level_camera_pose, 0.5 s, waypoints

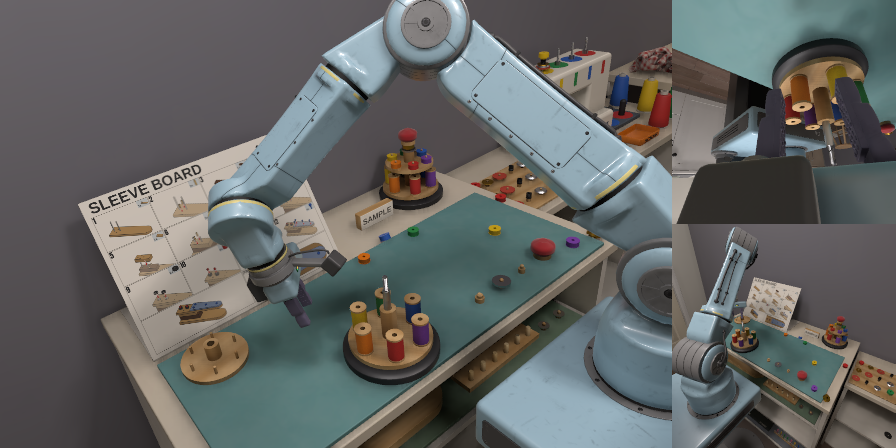R -113 517 611, 28 96 -1, 1 0 100, 38. Camera 645, -6 51 86, 99 12 0
R472629403528596499501500600038

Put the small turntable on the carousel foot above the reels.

R443636409509600497535500594038
